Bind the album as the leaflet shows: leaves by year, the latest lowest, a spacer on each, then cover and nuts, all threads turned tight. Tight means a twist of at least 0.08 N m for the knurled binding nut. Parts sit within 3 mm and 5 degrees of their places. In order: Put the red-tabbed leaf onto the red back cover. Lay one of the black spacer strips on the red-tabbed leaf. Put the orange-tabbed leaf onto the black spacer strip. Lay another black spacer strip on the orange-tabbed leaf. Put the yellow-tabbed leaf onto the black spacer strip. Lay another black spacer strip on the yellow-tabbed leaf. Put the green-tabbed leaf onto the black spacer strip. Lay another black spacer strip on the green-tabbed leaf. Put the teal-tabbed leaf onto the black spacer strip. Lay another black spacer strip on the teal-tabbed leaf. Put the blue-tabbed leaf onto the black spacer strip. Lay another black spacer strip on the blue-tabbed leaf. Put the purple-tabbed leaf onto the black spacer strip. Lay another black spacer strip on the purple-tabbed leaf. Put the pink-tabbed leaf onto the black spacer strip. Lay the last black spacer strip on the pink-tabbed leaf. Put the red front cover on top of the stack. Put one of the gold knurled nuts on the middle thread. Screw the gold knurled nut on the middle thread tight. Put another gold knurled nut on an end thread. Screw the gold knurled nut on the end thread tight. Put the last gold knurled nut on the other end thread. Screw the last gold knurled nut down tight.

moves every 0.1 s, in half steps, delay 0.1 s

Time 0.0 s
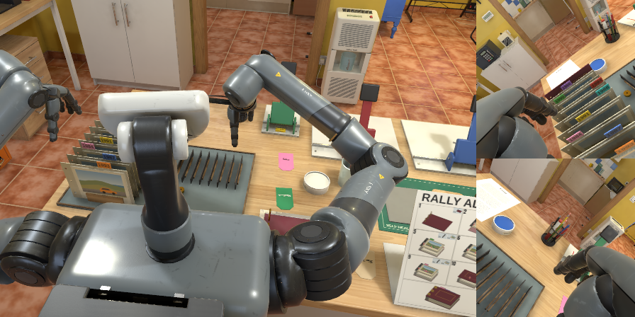C541 R504651457500600500508500600096t517487622i529606624m506607625r482607621e579627392 L393636439500600500492500400096t517513622i529394623m506393625r482393621e356642350

hold
B500500498
B499500492
B497500482
B496500472
R504498497 L504498500 B495500464
B494500457
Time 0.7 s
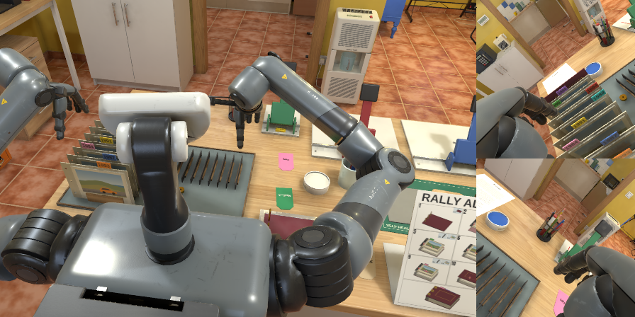C541 R510651455501600500513500599096t517487622i529606624m506607625r482607621e582627387 L398637442500600500488500401096t517513622i529394623m506393625r482393621e358642355

R503500499 B493500451
B492500444
B491501438
R503500499 B490501432
R503500499 L503498499 B490501427
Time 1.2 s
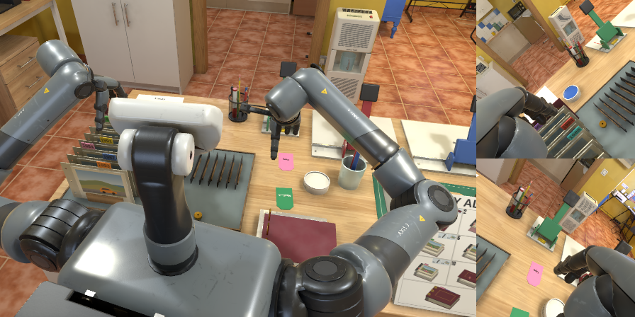C541 R536651442501600500532500595096t517487622i529606624m506607625r482607621e593627362 L424637451500600500469500405096t517513622i529394623m506393625r482393621e367642374

B489501424
B489501421
B488501419
L501500498 B488501418
B488501417
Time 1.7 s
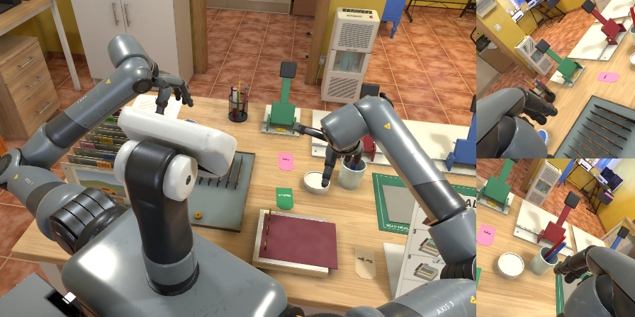C541 R569651415500600500557500582096t517487622i529606624m506607625r482607621e601627321 L464636456500600500443500418096t517513622i529394623m506393625r482393621e387641398

B489501418
B488501418
B489501421
B489501425
B490501430
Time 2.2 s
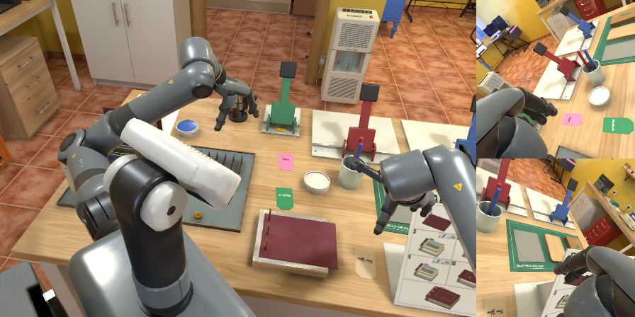C541 R594651377500600500580500560096t517487622i529606623m506607625r482607621e596627278 L507636448500600500421500439096t517513622i529394623m506393625r482393621e415641416

L497500501 B490501434
B491501439
B492501446
B494501454
R499500502 L499500502 B495501461
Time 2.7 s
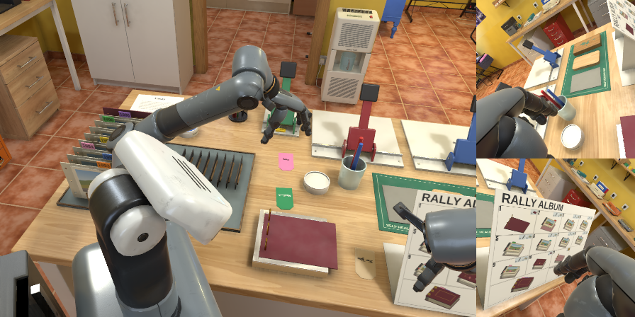C541 R604651343500600500592500539096t517487622i529606624m506607625r482607621e582627246 L536636432500600500408500460096t517513622i529394623m506393625r482393621e441641424

B496501469
B496501476
L497500501 B498501485
R498498504 L495500502 B499500494
B495500505
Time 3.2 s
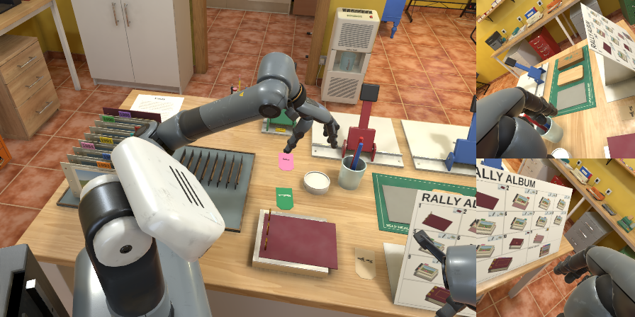C541 R606651326500600500596500529096t517487622i529606623m506607625r482607621e574627233 L549636423500600500405500470096t517513622i529394623m506393625r482393621e452642425

B484500518
B471500534
R489494499 L487494498 B459498551
B450497565
R490496502 L490498502 B443496572
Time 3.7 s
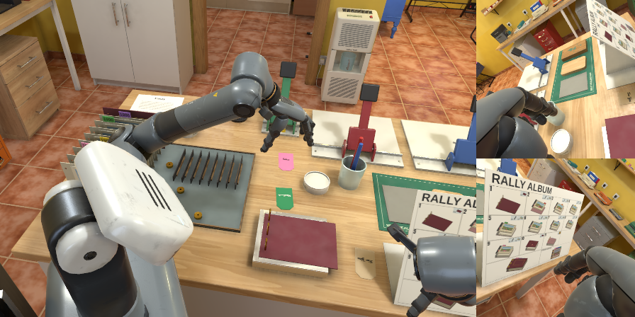C541 R594651334500600500593500536096t517487622i529606623m506607625r482607621e568627239 L529637426500600500407500463096t517513622i529394623m506393625r482393621e432642420

B439496574
B437495575
B438495573
R499498497 B443496566
B450496557
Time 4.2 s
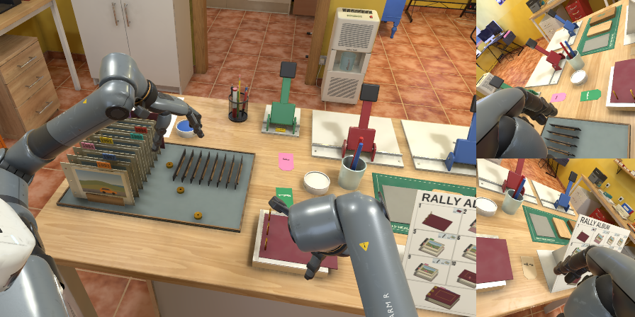C541 R548651354501600500580500560096t517487622i529606623m506607625r482607621e550627255 L460636425500600500421500439096t517513622i529394623m506393625r482393621e370642393

B460497546
B472498530
R509504500 L510502503 B485499512
R512504499 L513502502 B499499507
B515499517
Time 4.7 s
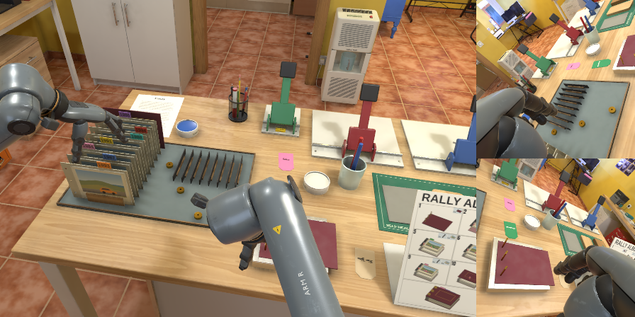C541 R520650359501600500570499572096t517487622i529606623m506607625r482607621e537627262 L422636415501600500431501428096t517513622i529394623m506393625r482393621e339642370

R504504506 B530500537
L500504509 B542501557
B548502567
R496502507 B548502564
L498500499 B542502555
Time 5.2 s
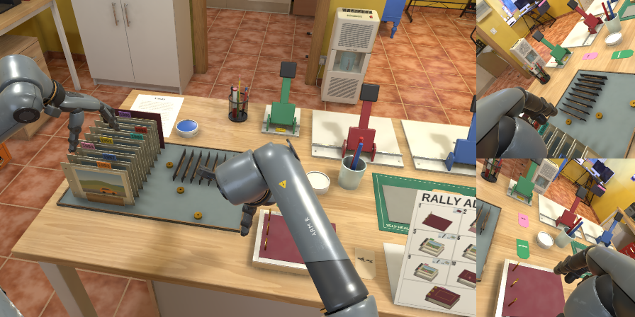C541 R518651385500600500560500580096t517487622i529606623m506607625r482607621e547627291 L414636428500600500441500419096t517513622i529394623m506393625r482393621e336642372

B530501540
R500496491 B515500520
R500494491 L498494490
R501494489 L500494491
hold
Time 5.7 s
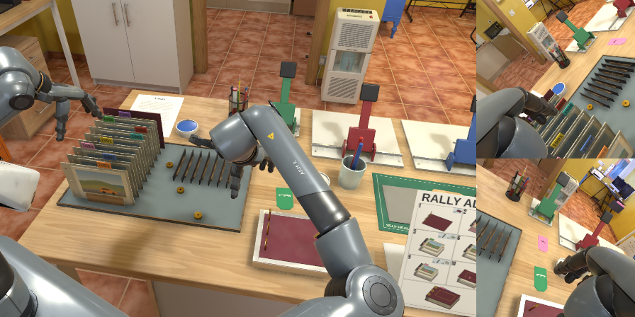C541 R511651408501600500549500587096t517487622i529606623m506607625r482607621e552627318 L403637438500600500451500413096t517513622i529394623m506393625r482393621e332642372

hold
hold
hold
hold
hold
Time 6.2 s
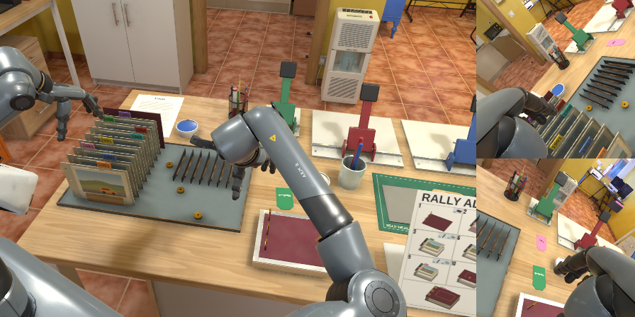C541 R512651407501600500550500587096t517487622i529606623m506607625r482607621e552627316 L404637437500600500451500413096t517513622i529394623m506393625r482393621e333642372

R500508500e500508500 L500508500e500508500
R502524501e500524500 L502524501e500524500
R500538500e500538500 L500538500e500538500
R500542500e500542500 L500542500e500542500
R500538500e500538500 L500538500e500538500
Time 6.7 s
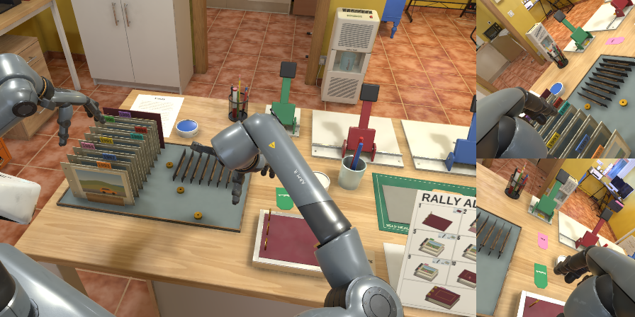C541 R512656406501600500550500587096t517487622i529606623m506607625r482607621e552632316 L404641437500600500451500413096t517513622i529394623m506393625r482393621e333647372

R500524500e500526500 L500524500e501526503
hold
hold
hold
hold
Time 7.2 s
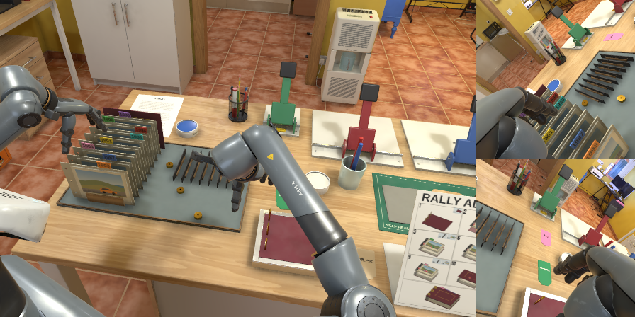C541 R512661407501600500550500587096t517487622i529606623m506607625r482607621e552637316 L404647437500600500451500413096t517513622i529394623m506393625r482393621e333652372

hold
R500500500 L500500500
Rr501494501
Rr503467498
Rr505439475
Rr504446454
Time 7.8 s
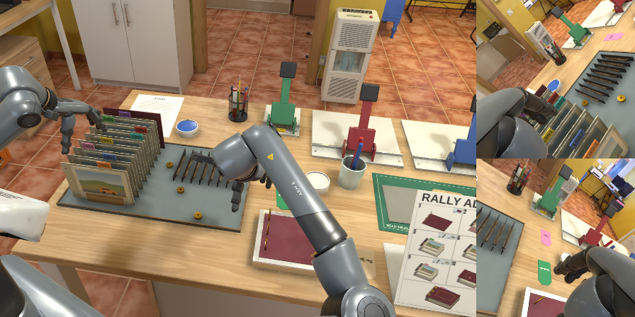C541 R512661406501600500550500587096t517487622i529606623m506607625r483595622e552638316 L404647437500600500451500413096t517513622i529394623m506393625r482393621e333652372

Rr502472452
Rr500493474
hold
Rr500500495
hold
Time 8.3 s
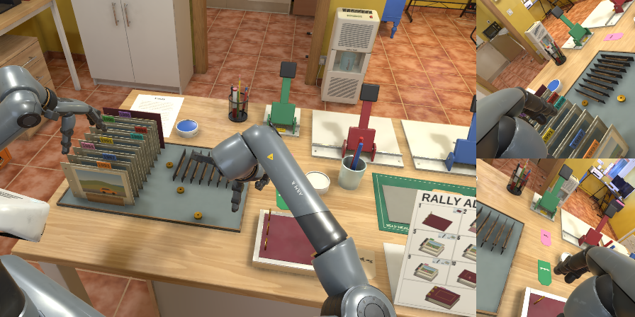C541 R512661407501600500550500587096t517487622i529606623m506607625r487540571e552637316 L404647437500600500451500413096t517513622i529394623m506393625r482393621e333652372

Lr501507501
Lr503532498
Lr505560475
Lr504555450
Lr502530454
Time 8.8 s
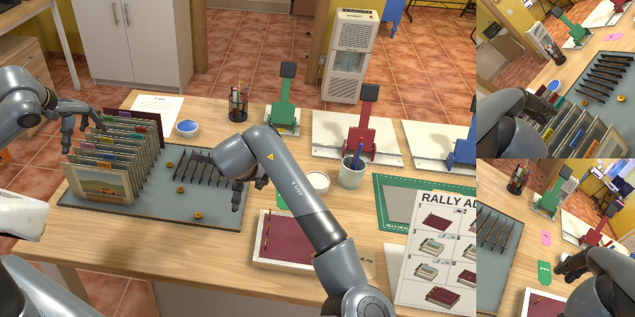C541 R512661407501600500550500587096t517487622i529606623m506607625r487541567e552638316 L404647437500600500451500413096t517513622i529394623m506393625r486444607e333652372

hold
Lr500502492
Lr500500495
R500494500 Lr500499496
R500482500
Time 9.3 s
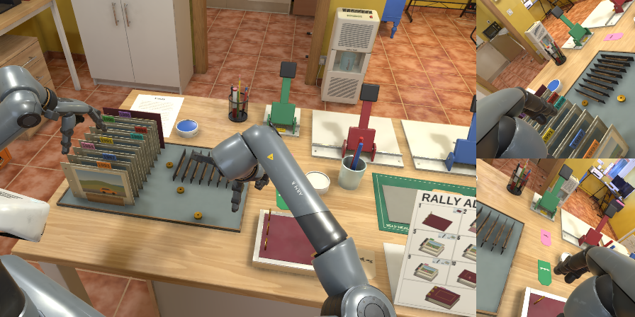C541 R512661407501600500550500587096t517487622i529606623m506607625r487541567e552638316 L404647437500600500451500413096t517513622i529394623m506393625r487461569e333652372

R500464500
R500442500
R500424500
R500416500
R500414500
